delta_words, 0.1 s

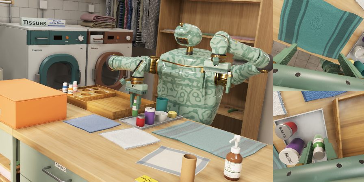R 28 469 1697, 0 100 0, -73 0 68, 29. L 378 311 1528, 0 100 -1, -84 1 55, 110. Base. Camera 545, 2 22 97, 100 -8 0

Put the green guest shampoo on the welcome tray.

R left 1 up 34 away 2 cw 1 close 3 L right 0 B500500500
